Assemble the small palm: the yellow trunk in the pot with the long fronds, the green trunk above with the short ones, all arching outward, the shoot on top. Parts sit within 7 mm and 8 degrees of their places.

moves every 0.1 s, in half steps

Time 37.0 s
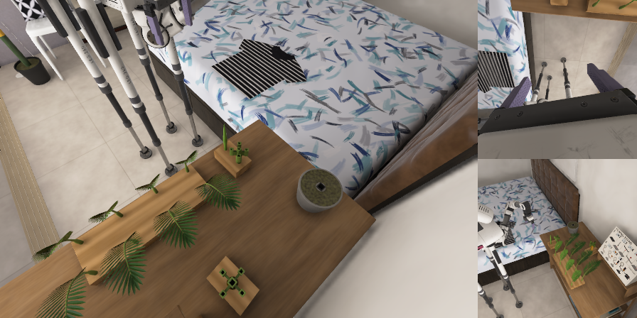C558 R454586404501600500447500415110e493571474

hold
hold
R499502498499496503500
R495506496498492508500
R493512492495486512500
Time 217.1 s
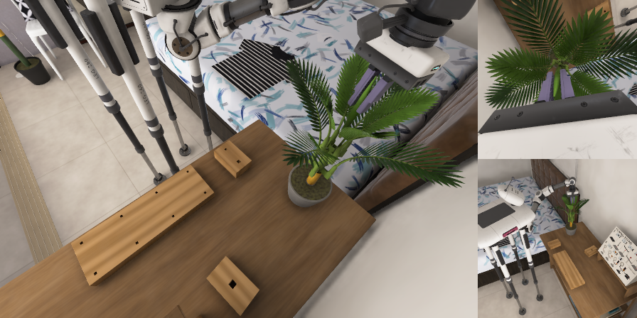C558 R556577324486599493449499586013e538555407

R519532510488472516500e518530536
R514524508493480511500
R507514505497488506500
hold
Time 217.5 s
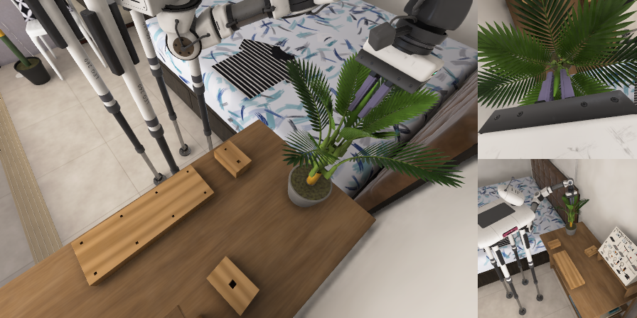C558 R558581325481597486439499579013e541560412

R500502500498498501500
hold
hold
R500500500
R501504502
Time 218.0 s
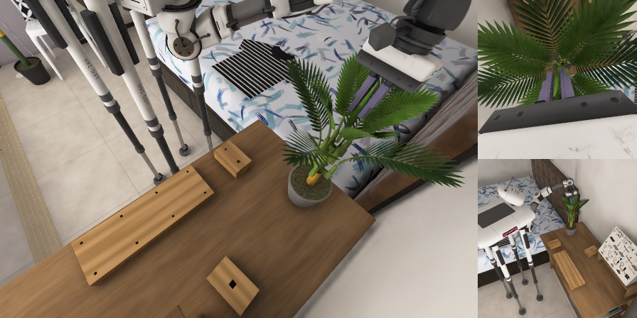C558 R558581325481597485438500579013e541561413

R503510501502502499500
R503512501
R501512502
R501512502499500498500
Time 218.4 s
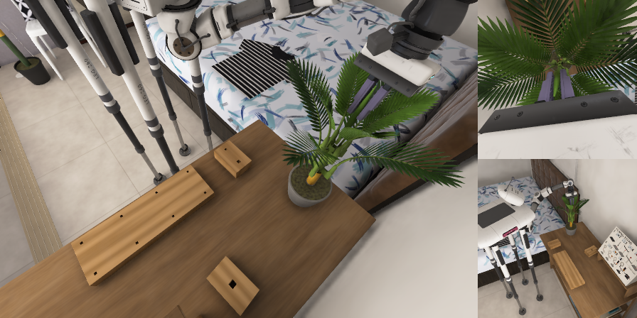C558 R559583326481597486439499579013e542562413

R501514502
R501512502
R500512500
R500512500
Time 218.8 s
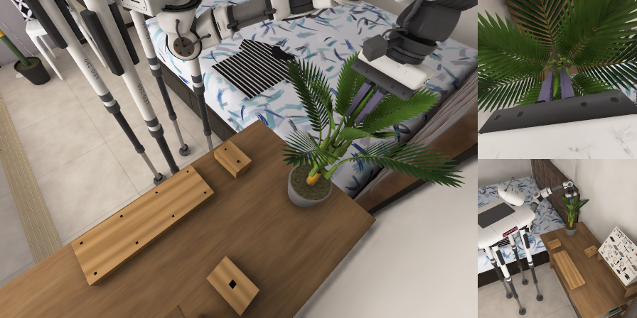C558 R559586326482597485439500579013e542563414

R500512500
R501512502
R500512500
R500514500
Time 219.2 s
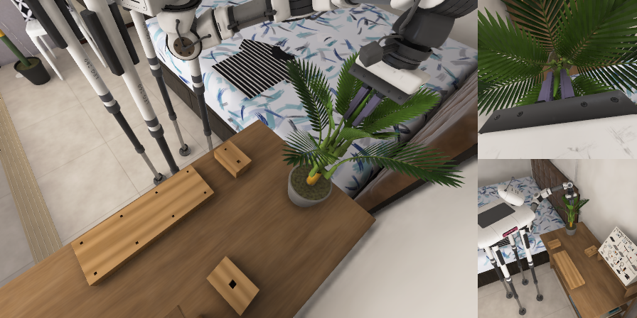C558 R559588326482597485439500579013e543565415

R500514500
R500512500
R500512500e501498502
R500512500
